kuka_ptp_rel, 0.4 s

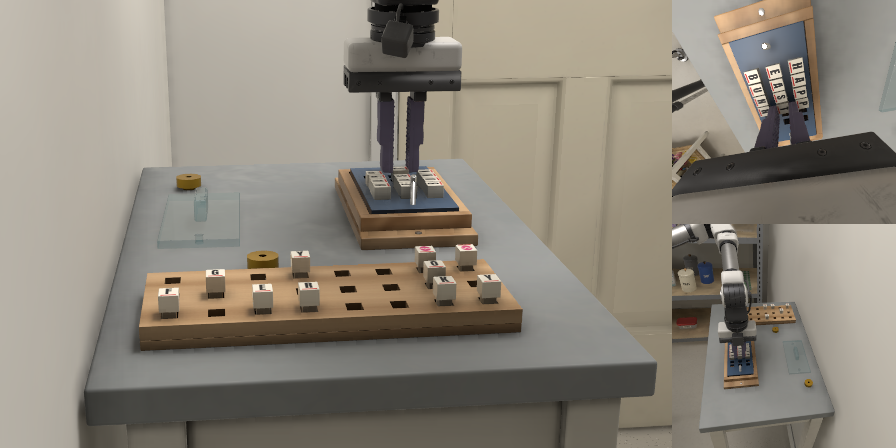R joints -9 106 98 119 80 75 4, 516 -326 916, 0 -1 -100, 93 -36 1, 15. Torso joints 650. Base. Camera 1052 553 1168, -44 -84 -30, -88 47 0

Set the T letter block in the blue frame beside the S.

PTP_REL {A1 0.00, A2 -0.05, A3 0.00, A4 0.00, A5 0.08, A6 -0.14, A7 -0.25}
GRIP(30.0)
